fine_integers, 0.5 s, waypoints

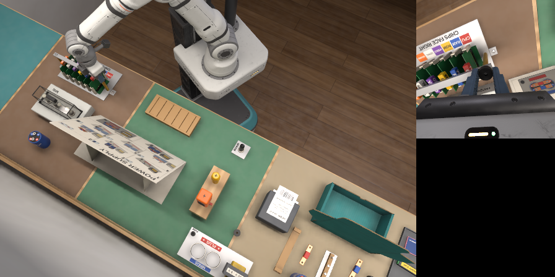R -122 -473 944, 1 -1 -100, 99 17 0, 26. Base. Camera 647 -479 2080, -25 18 -95, 58 82 0
-12169,-47319,94376,20171,23902,-114,2590,0,0,0

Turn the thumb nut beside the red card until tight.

-12444,-47188,94379,3153,31183,-153,3113,83,0,12
